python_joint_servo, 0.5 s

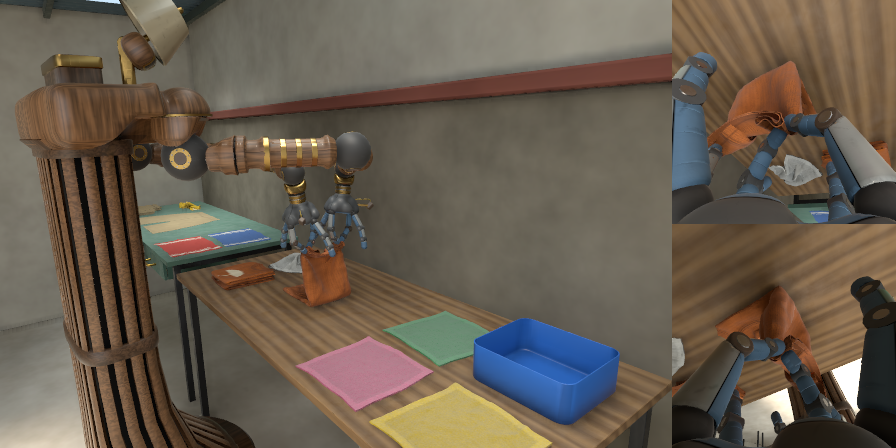R joints 36 90 -101 94 98 -87 -136, 666 -163 218, -19 -4 -98, -96 -22 19, 0, tips 0 -12 175, 115 0 177, 0 8 173, -123 0 175. L joints 6 86 -98 109 75 -88 117, 524 -152 217, 17 4 -98, -96 -22 -18, 0, tips 0 13 176, 115 0 177, 0 -8 173, -116 0 177. Torso joints 381. Base. Camera -379 -1419 649, 62 75 -22, 77 -64 -4
right.servo_j([0.630, 1.579, -1.762, 1.640, 1.704, -1.517, -2.373])
right.gripper.move(0.000)
right.move_thumb(0.000, -0.012, 0.175)
right.move_index(0.115, 0.000, 0.177)
right.move_middle(0.000, 0.008, 0.173)
right.move_ring(-0.123, 0.000, 0.175)
left.servo_j([0.104, 1.508, -1.709, 1.901, 1.302, -1.540, 2.041])
left.gripper.move(0.000)
left.move_thumb(0.000, 0.013, 0.176)
left.move_index(0.115, 0.000, 0.177)
left.move_middle(0.000, -0.008, 0.173)
left.move_ring(-0.116, 0.000, 0.177)
torso.move(0.381)
base.move(0.000, 0.000, 0.000)

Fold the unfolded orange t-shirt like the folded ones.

right.servo_j([0.523, 1.562, -1.767, 1.585, 1.704, -1.503, -2.321])
right.move_thumb(0.000, 0.001, 0.167)
right.move_middle(0.000, -0.008, 0.162)
right.move_ring(-0.129, 0.000, 0.170)
left.servo_j([0.226, 1.507, -1.743, 1.998, 1.277, -1.518, 2.023])
left.move_thumb(0.000, -0.001, 0.167)
left.move_index(0.116, 0.000, 0.176)
left.move_middle(0.000, 0.009, 0.162)
torso.move(0.379)
